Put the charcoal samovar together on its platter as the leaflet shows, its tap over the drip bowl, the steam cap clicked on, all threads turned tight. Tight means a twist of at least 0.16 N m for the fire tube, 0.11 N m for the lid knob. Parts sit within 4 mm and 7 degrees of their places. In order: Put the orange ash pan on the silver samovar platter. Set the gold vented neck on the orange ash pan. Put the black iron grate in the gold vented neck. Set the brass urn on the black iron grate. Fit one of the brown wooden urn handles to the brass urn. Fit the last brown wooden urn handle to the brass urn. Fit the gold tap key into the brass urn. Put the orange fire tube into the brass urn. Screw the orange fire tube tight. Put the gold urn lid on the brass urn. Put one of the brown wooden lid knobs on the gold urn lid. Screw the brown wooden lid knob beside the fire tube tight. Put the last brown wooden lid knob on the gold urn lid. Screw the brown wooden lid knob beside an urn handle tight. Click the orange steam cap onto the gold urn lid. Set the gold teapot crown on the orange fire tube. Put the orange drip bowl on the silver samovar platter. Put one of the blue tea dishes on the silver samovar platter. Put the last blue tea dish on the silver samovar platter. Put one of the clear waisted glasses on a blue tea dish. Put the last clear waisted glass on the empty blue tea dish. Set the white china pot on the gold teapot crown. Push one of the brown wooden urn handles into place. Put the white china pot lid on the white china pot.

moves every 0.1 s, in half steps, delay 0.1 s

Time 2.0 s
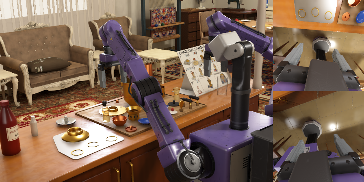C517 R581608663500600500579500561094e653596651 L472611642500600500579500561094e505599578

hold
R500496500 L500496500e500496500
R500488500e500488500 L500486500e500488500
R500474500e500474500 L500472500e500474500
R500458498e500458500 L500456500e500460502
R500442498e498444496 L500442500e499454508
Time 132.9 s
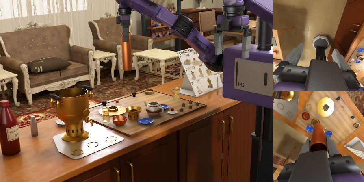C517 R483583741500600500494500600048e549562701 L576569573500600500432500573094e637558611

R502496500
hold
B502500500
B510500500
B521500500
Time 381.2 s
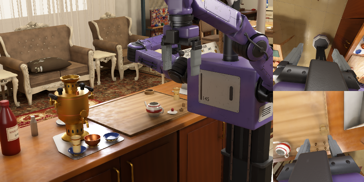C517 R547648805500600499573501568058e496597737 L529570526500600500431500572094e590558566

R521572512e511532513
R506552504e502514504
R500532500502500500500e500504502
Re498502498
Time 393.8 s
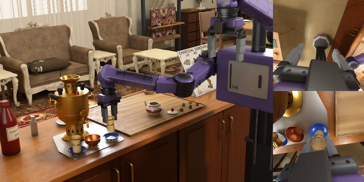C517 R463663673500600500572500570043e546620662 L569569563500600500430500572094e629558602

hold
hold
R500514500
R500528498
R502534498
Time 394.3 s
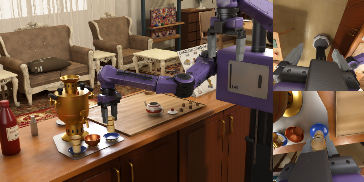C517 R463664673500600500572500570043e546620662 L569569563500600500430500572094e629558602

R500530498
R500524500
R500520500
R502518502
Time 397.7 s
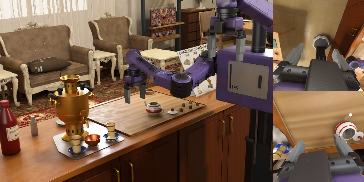C517 R494657729499600499572501569094e544621664 L569569563500600500431500572094e629558602

R610494578
R589508561
R563524543
R538534525
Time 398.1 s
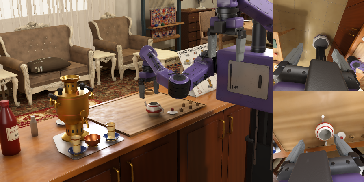C517 R512656742499600500572501569094e541622666 L569569563500600500430500572094e629558602

R517532513e500508502
R506522506e502500498
hold
hold
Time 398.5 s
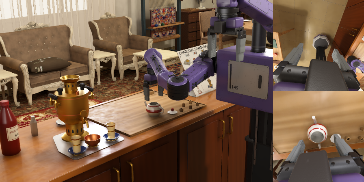C517 R516661745500600500572500569094e540624667 L569569563500600500431500572094e629558602

R500500500
hold
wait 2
R498514494500502500500
R497530492500504500500
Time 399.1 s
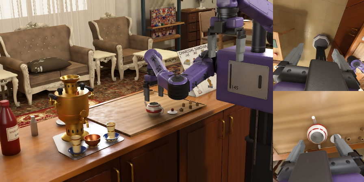C517 R516661745500600500572500569094e541624667 L569569563500600500430500572094e629558602

R497546490
R497554492
R498558496e514510493
R500560498e510502493
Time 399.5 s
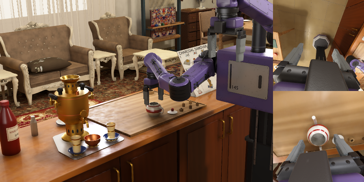C517 R516667744500600500573500568094e543625665 L569569563500600500430500572094e629558602

R500558500e504492496
R502550500e502488496
R500540500e500486496
R500528500e498486498
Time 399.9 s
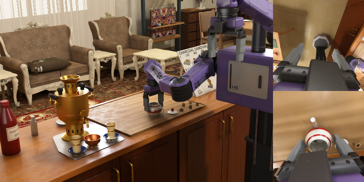C517 R516676744500600500573500568094e544625665 L569569563500600500430500572094e629558602

hold
R500508500
hold
R500500500500500500496
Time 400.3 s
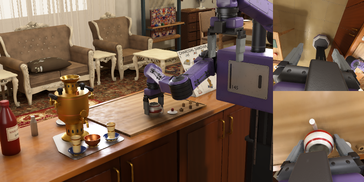C517 R516680744500600500573500568094e543623665 L569569563500600500430500572094e629558602

hold
R500500500500500500496
hold
hold
R500500500500500500496
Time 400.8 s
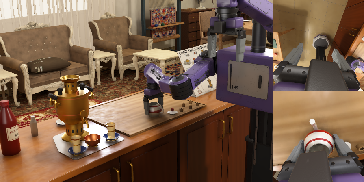C517 R516680744500600500573500568090e543623665 L569569563500600500430500572094e629558602

hold
R502500500500500500496
hold
R502500500500500500496
R500500500500500500505
hold
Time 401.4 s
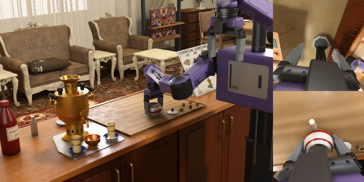C517 R516680744500600500573500568085e543623664 L569569563500600500430500572094e629558602

hold
R500480500
R500460500
R494434498500494500500e494470496
R488420497500484500500e490468501
R475414494500472500500e488470505
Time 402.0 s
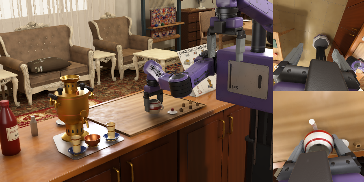C517 R515674744500600500573500569085e543621664 L569569563500600500430500572094e629558602

R465416493500462500500e486472505
R457420491500454500500
R455424491500452500500
R455424491500450500500
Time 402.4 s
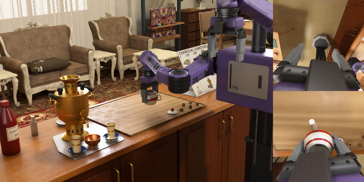C517 R510661742500600500557500582085e541616665 L569569563500600500430500572094e628559602

R455424491500450500500e483470511
R455424491500450500500e483470513
R455424491500450502500e483470513
R455426489500452502500e483466513
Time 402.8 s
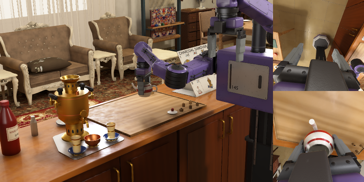C517 R503649741500600500534500594085e539611666 L569569563500600500430500572094e628559602

R455426491500452502500e483462515
R455426491500452500500e485460515
R457424491500450500500e483456519
R457424491500450500500e485456519
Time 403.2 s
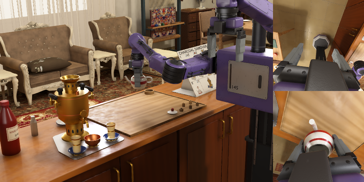C517 R496638740500600500508500600085e536606668 L569569563500600500430500572094e629558602

R457424489500450500500e485456519
R455424491500450500500e486454523
R455424489500450500500e488452523
R455424491500452500500e490446525
